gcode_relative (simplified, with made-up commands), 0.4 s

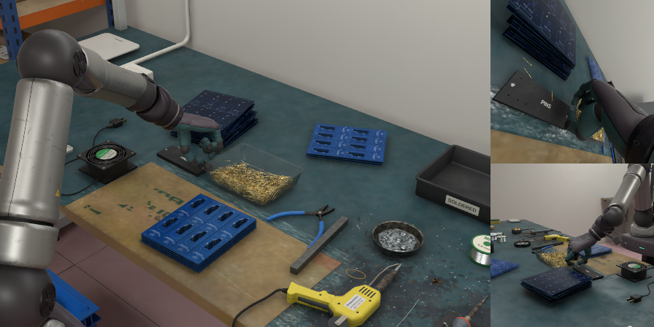R 641 190 17, 2 -35 -94, 99 -14 7, 5, tips 17 32 106, 18 61 108, 7 43 73, -10 40 63, -21 39 58. Base. Camera -263 -746 821, 63 57 -53, 67 -74 -1

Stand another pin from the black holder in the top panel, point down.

G91 G1 X-2.4 Y0.6 Z3.5 A0.0 B0.0 C0.0 S4.3
M100 (index) 0.2 -1.3 0.0
M100 (ring) 0.3 -0.2 2.1
